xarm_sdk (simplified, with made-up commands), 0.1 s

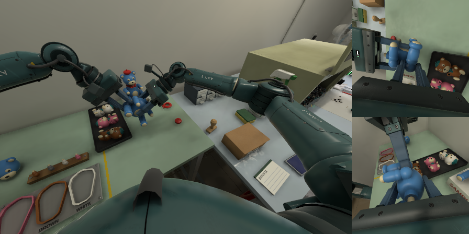R 488 75 144, -20 82 -53, 97 24 0, 62. L 479 115 170, 13 -46 -88, -22 85 -47, 27. Base. Camera 110 -13 451, 70 -12 -71, -17 -99 0
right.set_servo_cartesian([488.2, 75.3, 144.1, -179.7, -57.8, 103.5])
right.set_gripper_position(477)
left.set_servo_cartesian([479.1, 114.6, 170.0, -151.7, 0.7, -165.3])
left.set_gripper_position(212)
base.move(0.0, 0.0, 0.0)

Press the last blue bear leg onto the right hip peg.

right.set_servo_cartesian([480.3, 90.7, 156.5, -180.6, -59.9, 105.2])
right.set_gripper_position(402)
left.set_servo_cartesian([479.9, 101.3, 158.9, -151.1, 0.5, -165.4])
left.set_gripper_position(3)
base.move(-0.2, -0.1, 0.0)
